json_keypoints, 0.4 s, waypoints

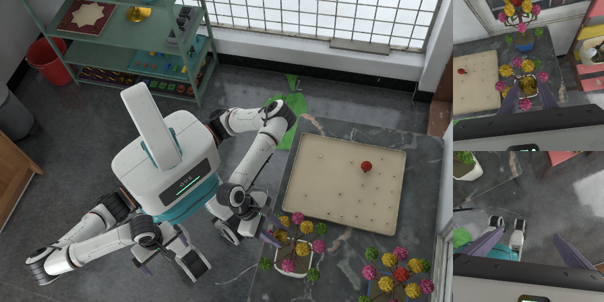R 300 -200 329, 0 0 -100, 0 -100 0, 128. L 498 100 358, 43 26 -86, 51 -86 -1, 40. Base. Camera 865 -186 1671, -47 23 -85, 63 76 -14
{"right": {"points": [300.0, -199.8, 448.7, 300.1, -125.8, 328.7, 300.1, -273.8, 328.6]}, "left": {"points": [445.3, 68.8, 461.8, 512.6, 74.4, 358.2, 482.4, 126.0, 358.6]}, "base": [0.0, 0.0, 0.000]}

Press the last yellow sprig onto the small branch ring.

{"right": {"points": [300.0, -200.0, 448.7, 300.0, -125.9, 328.8, 300.0, -273.9, 328.6]}, "left": {"points": [446.1, 61.7, 430.7, 511.2, 70.8, 327.2, 486.1, 113.9, 327.2]}, "base": [-0.6, 0.1, 0.000]}
